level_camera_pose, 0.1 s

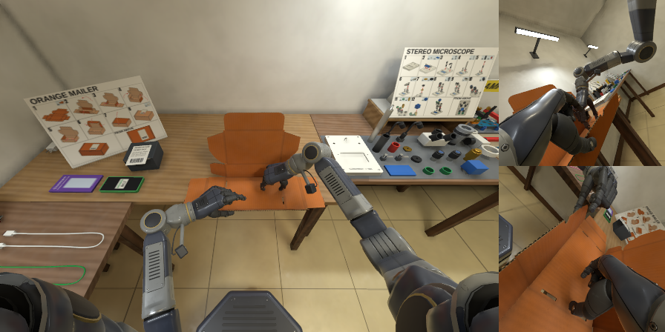R 90 584 407, 0 99 15, -100 0 -3, 34, tips 15 13 124, 14 80 125, 6 43 74, -10 40 66, -21 39 60. L -41 521 297, 70 64 33, -57 77 -27, 39, tips 17 -8 125, 15 -81 125, 6 -43 74, -10 -40 66, -21 -39 59. Base. Head 0 48. Camera 1361, 0 74 67, 100 0 0
R522646352500599515400500497034t500500500i500500500m500500500r500500500l500500500 L490630324570564533443577473039t500500500i500500500m500500500r500500500l500500500 B500500500 E500500

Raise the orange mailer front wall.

R523649351500599514400500497033i501502501r499500500l501500500 L488629332563572530435570469023t497492500 E501500
